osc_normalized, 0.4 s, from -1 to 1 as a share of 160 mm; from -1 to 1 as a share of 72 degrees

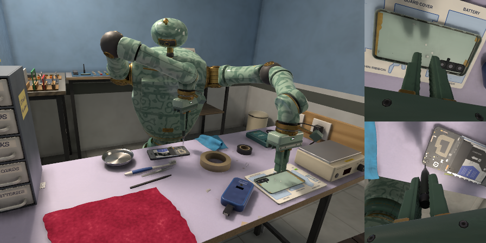R 452 57 95, 1 -1 -100, 76 -65 1, 11. L 691 351 53, 8 1 -100, 39 -92 2, 12. Base. Camera 1282 -34 419, -94 9 -34, 8 100 5

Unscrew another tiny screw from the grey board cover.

[-0.009, 0.008, -0.013, 0.000, 0.000, 0.000, 1.00, 0.000, 0.000, 0.000, 0.000, 0.000, 0.000, 0.78, 0.000, 0.000, 0.000]
